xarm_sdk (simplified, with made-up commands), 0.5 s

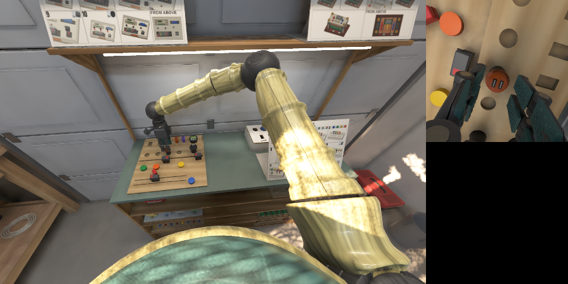R 754 154 929, 0 1 -100, 100 -7 0, 43. Base. Head -10 44. Camera 131 -15 1519, 71 -12 -69, -17 -98 0
arm.set_servo_cartesian([753.5, 153.6, 928.9, -179.9, -0.4, 86.1])
arm.set_gripper_position(323)
base.move(0.0, 0.0, 0.0)
head.move(-10.0, 44.0)

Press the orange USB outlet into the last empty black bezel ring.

arm.set_servo_cartesian([754.1, 154.1, 911.8, -179.8, -0.4, 86.6])
base.move(-0.1, 0.0, 0.0)
